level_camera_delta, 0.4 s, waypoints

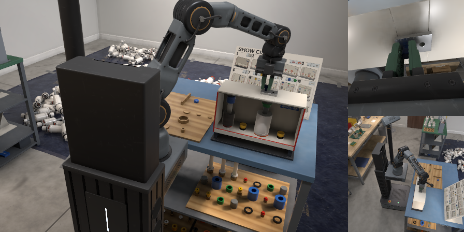R 364 438 1055, 0 100 -1, 92 0 -38, 12. Base. Camera 701, 2 48 88, 100 -3 0

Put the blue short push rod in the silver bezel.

R500509500500500500493 B500500500
